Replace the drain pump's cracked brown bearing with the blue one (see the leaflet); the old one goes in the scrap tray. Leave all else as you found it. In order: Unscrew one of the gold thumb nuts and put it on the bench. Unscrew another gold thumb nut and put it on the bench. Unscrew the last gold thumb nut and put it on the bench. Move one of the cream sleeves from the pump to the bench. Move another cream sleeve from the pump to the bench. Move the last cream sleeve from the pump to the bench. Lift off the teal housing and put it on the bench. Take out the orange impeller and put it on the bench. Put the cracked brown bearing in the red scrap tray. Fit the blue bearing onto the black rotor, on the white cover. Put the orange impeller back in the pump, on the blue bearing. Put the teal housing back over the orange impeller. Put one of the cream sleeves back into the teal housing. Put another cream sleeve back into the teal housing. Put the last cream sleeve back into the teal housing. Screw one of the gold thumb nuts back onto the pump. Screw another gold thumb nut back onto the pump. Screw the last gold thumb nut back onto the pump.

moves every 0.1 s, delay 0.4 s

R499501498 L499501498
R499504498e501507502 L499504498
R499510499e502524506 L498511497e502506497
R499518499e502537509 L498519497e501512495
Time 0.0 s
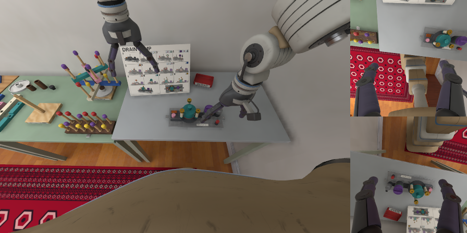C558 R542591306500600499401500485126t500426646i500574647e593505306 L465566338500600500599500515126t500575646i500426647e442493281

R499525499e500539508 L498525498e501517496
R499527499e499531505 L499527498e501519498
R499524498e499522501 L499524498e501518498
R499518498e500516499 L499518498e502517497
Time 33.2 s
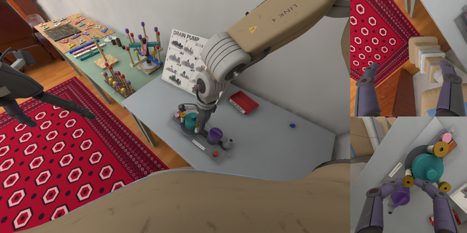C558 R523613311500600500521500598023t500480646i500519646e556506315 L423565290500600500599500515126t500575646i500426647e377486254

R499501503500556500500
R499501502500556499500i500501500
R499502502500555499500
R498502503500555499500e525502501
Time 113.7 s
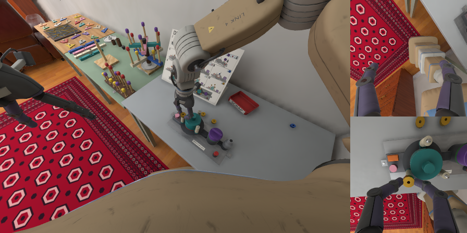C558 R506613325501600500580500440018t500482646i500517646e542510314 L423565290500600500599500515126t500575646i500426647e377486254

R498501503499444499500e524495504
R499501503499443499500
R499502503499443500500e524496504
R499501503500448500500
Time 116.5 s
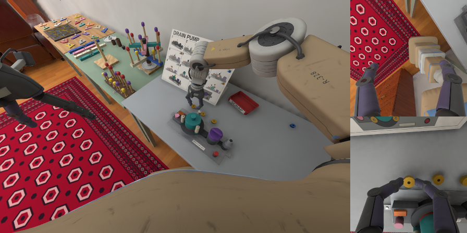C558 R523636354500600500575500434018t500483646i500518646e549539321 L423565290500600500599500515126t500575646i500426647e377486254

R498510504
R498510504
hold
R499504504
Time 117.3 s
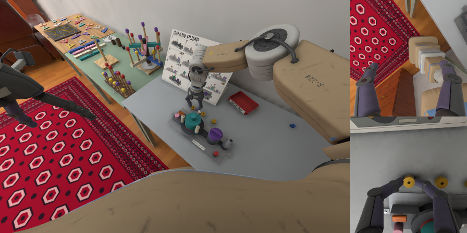C558 R523639354500600500575500434018t500483646i500518646e548541321 L423565290500600500599500515126t500575646i500426647e377486254

R499503503
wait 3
Rt500508497i500488496
R499503503500498500500t500499500i500499500
Rt500498500i500502500
R499501504t500496500i500504500
R498492504t500495500i500505500
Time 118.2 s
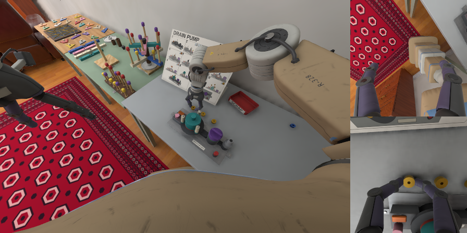C558 R523639354500600500575500434018t500483646i500518646e548541321 L423565290500600500599500515126t500575646i500426647e377486254

R498481503t500495500i500505500
R498469498499497499500t500497500i500502500
R498461493499494499500
R498458485499490500500
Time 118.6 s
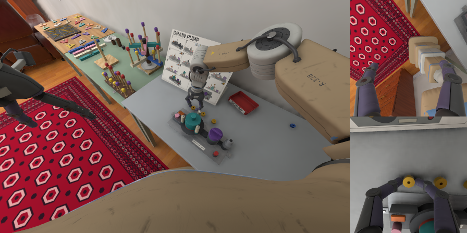C558 R523637354500600501576501436027t500478646i500522646e549539321 L423565290500600500599500515126t500575646i500426647e377486254

R498459476499485500500e543459495
R498464468499480499500
R497469463499478499500
R497476460499476500500
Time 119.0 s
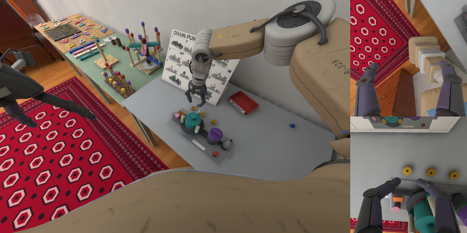C558 R523621349500600500582500442032t500475646i500524646e555527321 L423565290500600500599500515126t500575646i500426647e377486254

R497483456499474500500
R498492453498472499500
R498502455498473499500
R497515465499479499500
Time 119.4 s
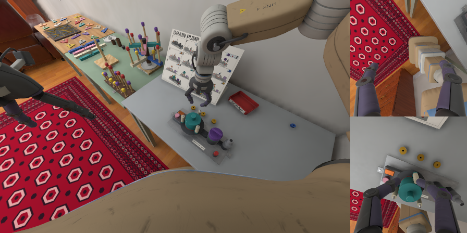C558 R523607333500600501596501470032t500475646i500524646e561513318 L423565290500600500599500515126t500575646i500426647e377486254

R497525477499485500500
R498529490
R499527499
R499524502499500499500
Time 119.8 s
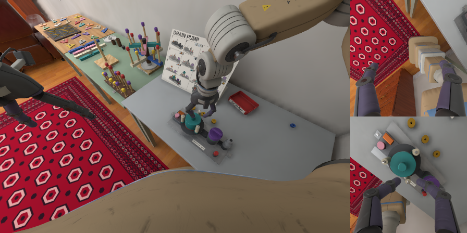C558 R523606314500600501600500507032t500475646i500524646e562510317 L423565290500600500599500515126t500575646i500426647e377486254

R499520502e519511503
R499512502e520505501
hold
R498502503
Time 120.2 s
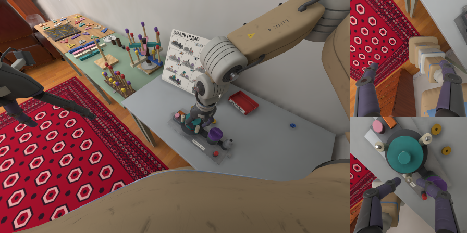C558 R523617311500600500599500514032t500475646i500524646e560518320 L423565290500600500599500515126t500575646i500426647e377486254

hold
Rt500505500i500495500
R499501504501498500500
Rt500505500
Rt500505500i500495500
R498502503500501500500t500505500
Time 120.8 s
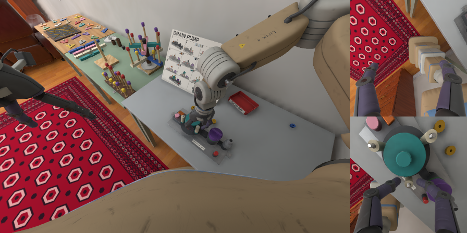C558 R523620311500600500599500514032t500476646i500524646e559520320 L423565290500600500599500515126t500575646i500426647e377487254

Rt500505500i500496500
R498502503500501500500t500505500i500495500
Rt500501500
Rt500503498i500495498
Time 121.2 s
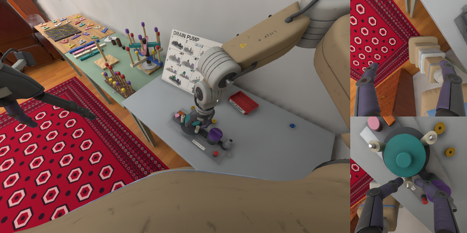C558 R523620311500600501599500516019t500482646i500518646e559520320 L423565290500600500599500515126t500575646i500426647e377487254

Rt500508496i500489495
R499500503t500513494i500483492
R499494502t500513495i500482492
R499487502
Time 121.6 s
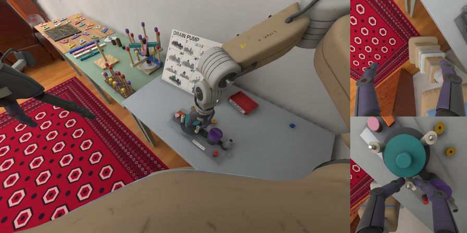C558 R523620311500600501599500514014t500485647i500515647e560520320 L423565290500600500599500515126t500575646i500426647e377487254

R498481503
R498477503
R499475503
R500477504500502499500
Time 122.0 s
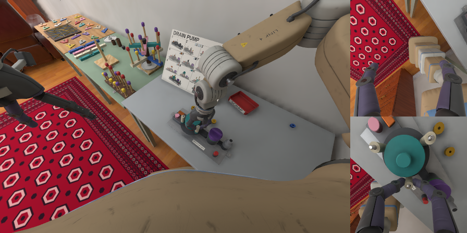C558 R523618311499600501599500514010t500487645i500514646e560518320 L423565290500600500599500515126t500575646i500426647e377487254

R509484513499514500500
R520495522499528500500
R529508525499539500500e554506493
R534518524500545499500
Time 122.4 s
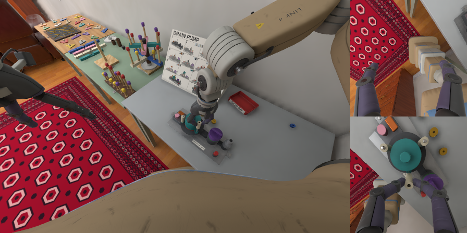C558 R523608311499600501599501514010t500487646i500514646e563510317 L423565290500600500599500515126t500575646i500426647e377487254

R536524518500546499500
R536527513500544500500
R537529508500543500500
R537530503500541499500
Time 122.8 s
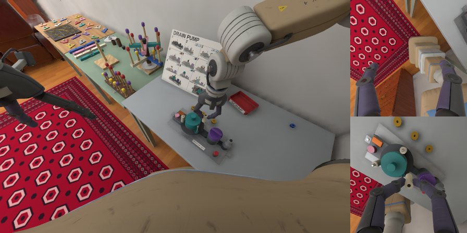C558 R533607319499600500595501469010t500487646i500514646e575512316 L423565290500600500599500515126t500575646i500426647e377486254

R533530499500536499500
R527528497501530499500
R518524497501520499500e542524480
R508518499500511500500
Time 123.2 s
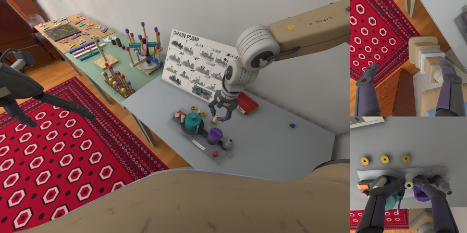C558 R549618323499600500556500417010t500487646i500514646e589522315 L423565290500600500599500515126t500575646i500426647e376487254

R503511501
hold
hold
hold
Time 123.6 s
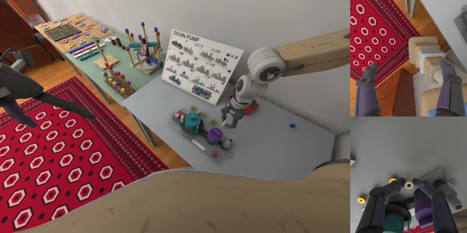C558 R559629321500600500521500402010t500487646i500514646e596531313 L423566290500600500599500515126t500575646i500426647e376487254

R498504502
R498507502
R498508502
R498507502500500499500
hold
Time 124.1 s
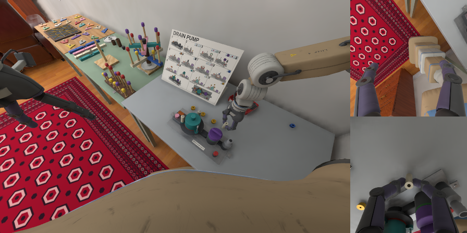C558 R560631321500600500519501402010t500487646i500514646e597532312 L423566290500600500599500515126t500575646i500426647e376487254

hold
hold
hold
hold
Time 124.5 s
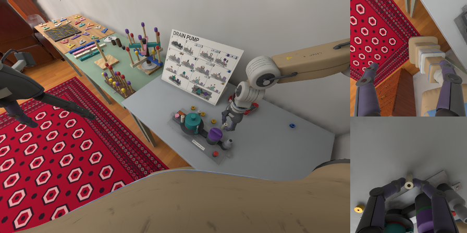C558 R560634321500600501519500402010t500487646i500514646e596534313 L423566290500600500599500515126t500575646i500426647e376487254

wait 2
R498501502499499500500t500506498i500491497
R498500502499498500500t500501500i500499500
R498500502500498500500t500498500i500502500
R498498501t500496500i500504500
R498489501t500490500i500508500
R496479502t500491500i500509500
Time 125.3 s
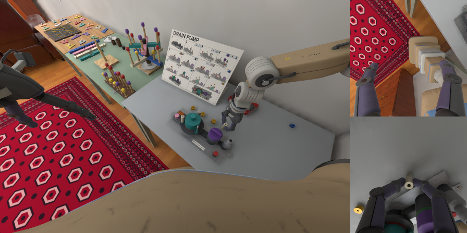C558 R560634321500600500520500402011t500486646i500514646e596533313 L423566290500600500599500515126t500575646i500426647e376487254

R486470505500496500500i500505500
R475466509500491500500i500502500
R464467514499486499500
R457471517499483499500e486480502
